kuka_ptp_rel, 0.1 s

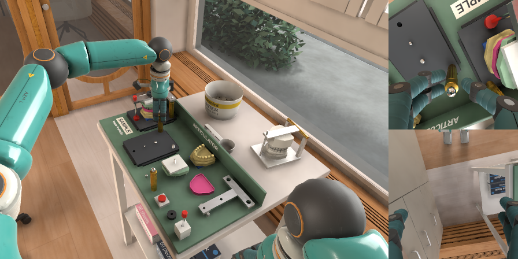R joints 123 52 -73 100 112 -96 -12, 436 -55 1081, 0 0 -100, 0 100 0, 126, tips 0 -75 146, 12 74 147, -12 74 147. L joints 91 95 -78 68 -75 86 62, 482 585 958, 0 0 -100, 38 92 0, 22, tips 0 20 146, 12 -19 146, -12 -19 146. Torso joints 438. Camera 238 -143 1553, 35 68 -65, 91 -40 7

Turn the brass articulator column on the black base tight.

L: PTP_REL {A1 -0.03, A2 -0.01, A3 0.02, A4 0.04, A5 -0.06, A6 -0.04, A7 12.56}
L: GRIP(22.7)
